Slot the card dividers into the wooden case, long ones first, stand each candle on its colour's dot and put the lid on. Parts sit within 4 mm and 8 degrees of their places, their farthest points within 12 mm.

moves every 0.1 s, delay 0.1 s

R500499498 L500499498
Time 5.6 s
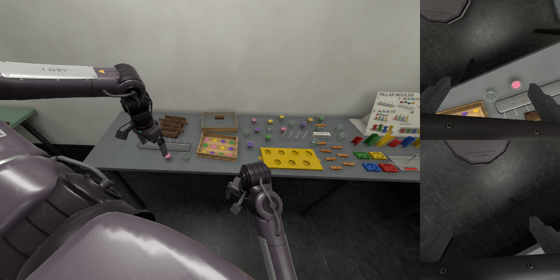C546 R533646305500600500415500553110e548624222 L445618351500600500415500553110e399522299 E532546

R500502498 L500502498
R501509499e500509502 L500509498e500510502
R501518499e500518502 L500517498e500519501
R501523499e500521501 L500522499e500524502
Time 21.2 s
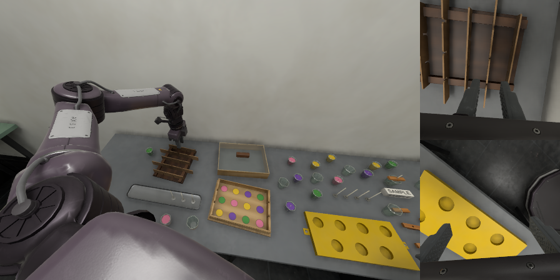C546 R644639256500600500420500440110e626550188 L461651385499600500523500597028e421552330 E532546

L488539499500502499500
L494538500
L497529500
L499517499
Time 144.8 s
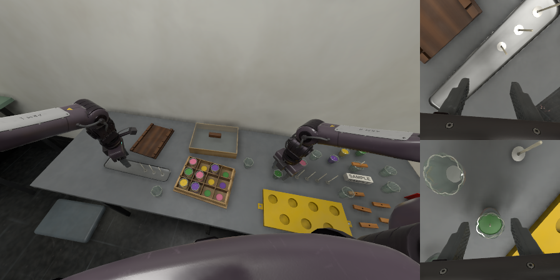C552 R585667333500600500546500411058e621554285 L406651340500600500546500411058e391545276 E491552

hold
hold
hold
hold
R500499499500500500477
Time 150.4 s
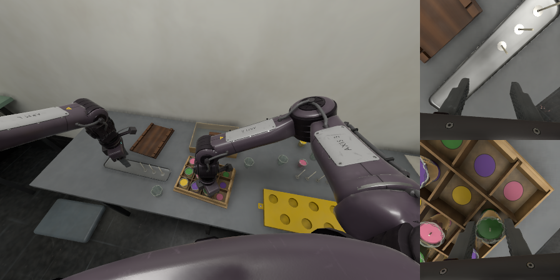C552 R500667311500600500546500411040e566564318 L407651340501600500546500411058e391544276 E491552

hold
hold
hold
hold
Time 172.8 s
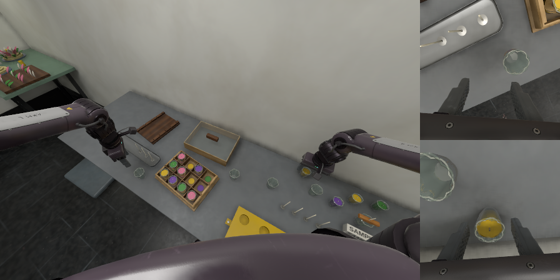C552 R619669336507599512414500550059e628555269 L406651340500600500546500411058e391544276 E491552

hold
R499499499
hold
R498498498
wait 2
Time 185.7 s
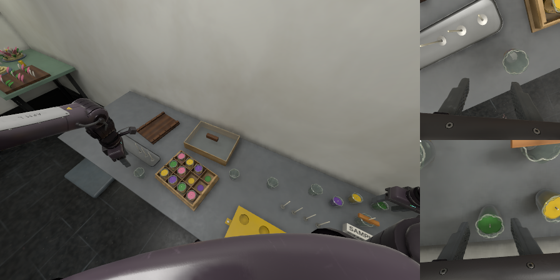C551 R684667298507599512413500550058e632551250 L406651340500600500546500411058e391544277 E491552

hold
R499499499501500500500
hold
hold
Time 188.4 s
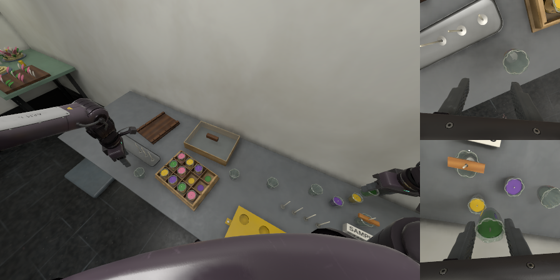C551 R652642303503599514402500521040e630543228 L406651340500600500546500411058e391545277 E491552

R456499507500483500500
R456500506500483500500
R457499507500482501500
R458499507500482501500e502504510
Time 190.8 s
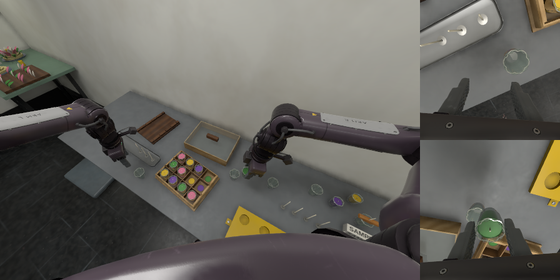C552 R538642322486599501486499401040e616557292 L406651340500600500546500411058e391544276 E491552

R449499507501486500500e456495539
R449499508501488500500e454498534
R449501508500490500500e452502529
R453508507500493501500e455506522
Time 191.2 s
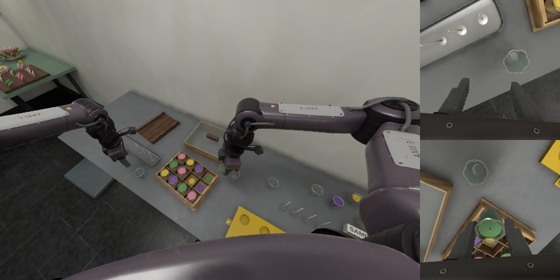C552 R515642326486599499507500400040e597557308 L407651340500600500546500411058e391544276 E491552

R460517506500495501500
R473521504
R488519501
R498512499
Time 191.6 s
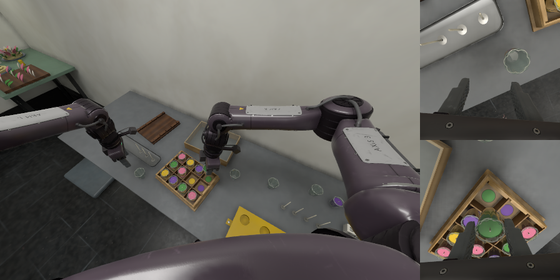C552 R499649328486599498514499401040e580561315 L407651340501600500546500411058e392544276 E491552

R501504499
hold
hold
hold
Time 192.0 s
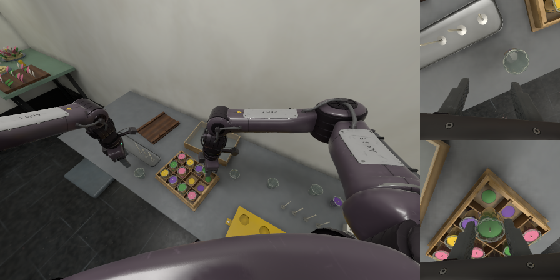C552 R499652328486599498514500401040e578563316 L407651340500600500546500411058e391544276 E491552

hold
R502499499
R503499499
R503499499
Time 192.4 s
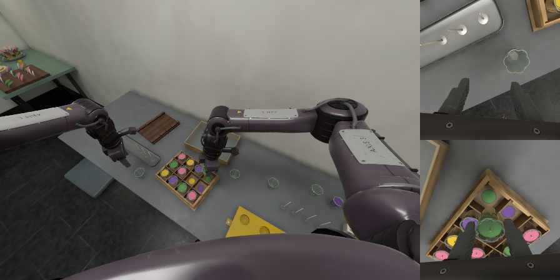C552 R499652328486599498513500401040e578563315 L407651340501600500546500411058e391544276 E491552

hold
hold
hold
R502507499500499499500
R504516500501499499500
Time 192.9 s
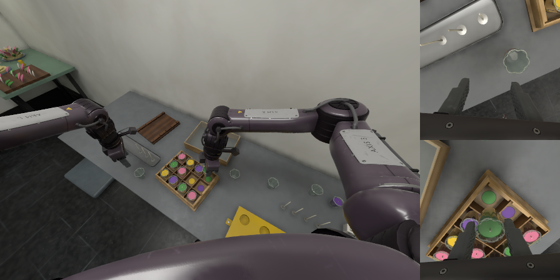C552 R499652328486599498513500401040e579563315 L407651340501600500546500411058e391544276 E491552

R503527500
R502533499
R501526499
R501515499
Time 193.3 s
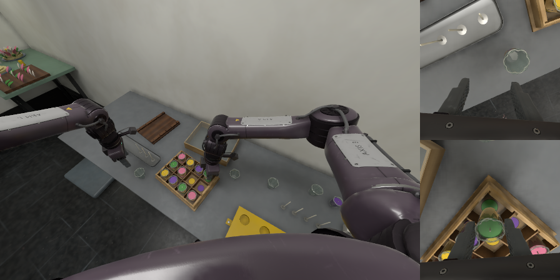C552 R500663329487599498514500401040e577568315 L407651340501600500546500411058e391544276 E491552

R501506499
hold
hold
R501500498500500500518
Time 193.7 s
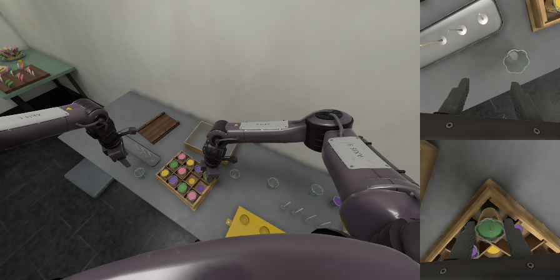C552 R500667329487599499514501401040e576570314 L407651340501600500546500411058e391544276 E491552

hold
hold
hold
hold
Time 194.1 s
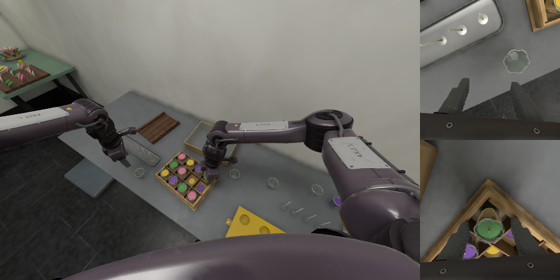C552 R500667328487599499514501401058e577570314 L407651340501600500546500411058e391544276 E491552

hold
R501495500
R501488500
R503478499e503487503
R506469498
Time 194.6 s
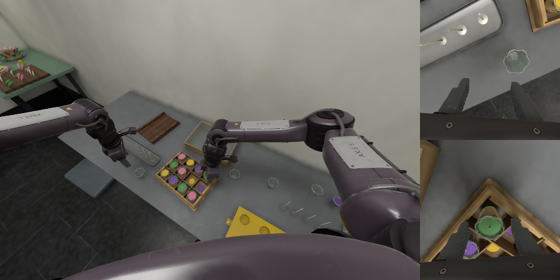C552 R500665329487599499514501401058e577569314 L407651340501600500546500411058e391544276 E491552

R517468497
R532475494500502500500
R544485492500504500500
R551493491499505499500
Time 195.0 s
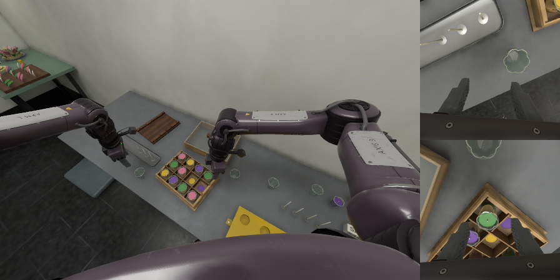C552 R508652328487599499513501401058e587562313 L407651340501600500546500411058e392544276 E491552

R553498491499507499500
R552500491500509499500e539493473
R552500491500510498500e538492470
R552499491500511498500e534492468
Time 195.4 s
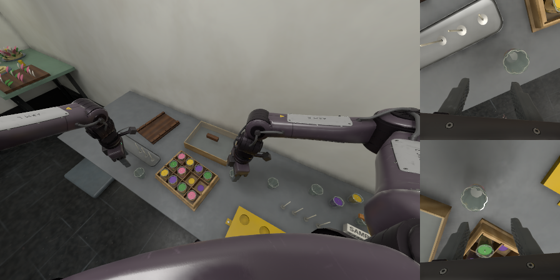C552 R530651324488599500502500400058e605559302 L406651340500600500546500411058e391544276 E491552

R552500491499512498500
R552500491499512498500
R552500491500512498500
R552500491500512499500
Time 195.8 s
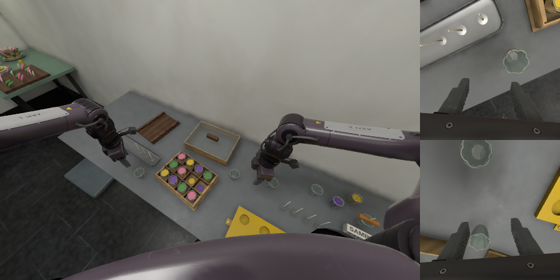C552 R556651320491600502482500402058e623555281 L406651340500600500546500411058e391544276 E491552

R552500491499512499500
R552500491499512498500
R552499491500512498500
R552499491500512498500
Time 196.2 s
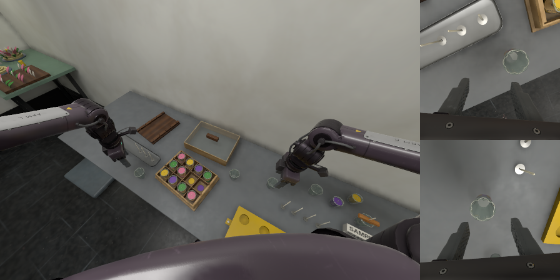C551 R577651318493600502466500406058e629553267 L406651340500600500546500411058e391544277 E491552

R551500491499512498500
R551500491499513498500
R551499491499513498500
R551499491499512498500e502498481
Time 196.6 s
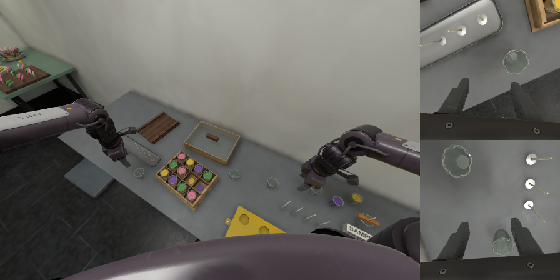C551 R600651314496600502448500414058e632549252 L406651340500600500546500411058e391544277 E491552

R551500490499512499500e501500484
R552499490499512499500e500499488
R552499490499511498500e500498493
R551500491499510498500e500499497
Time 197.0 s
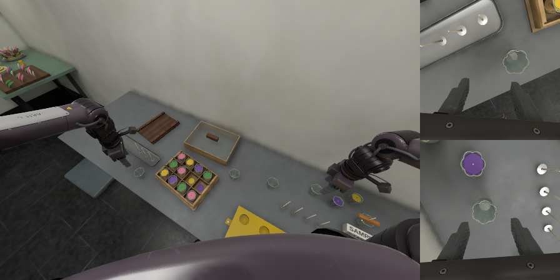C551 R624651311498600501433499426058e633548244 L406651340500600500546500411058e391544277 E491552

R550500491499508499500
R550499491499507499500
R549502491500505499500
R546507491500503499500
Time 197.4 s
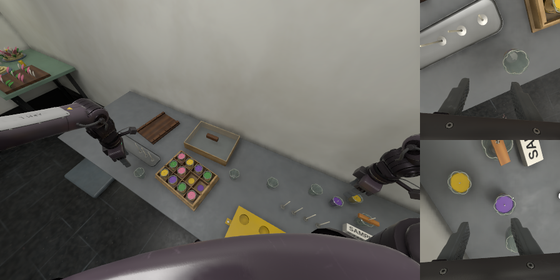C551 R647651307499600500424499435058e633548243 L406651340500600500546500411058e391544277 E491552

R535510493500502499500
R520512496
R508509498
R501504498
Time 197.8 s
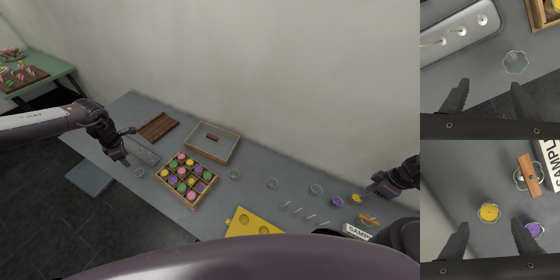C551 R662656305500600500422499438058e632548248 L406651340500600500546500411058e390544277 E491552

hold
hold
hold
hold
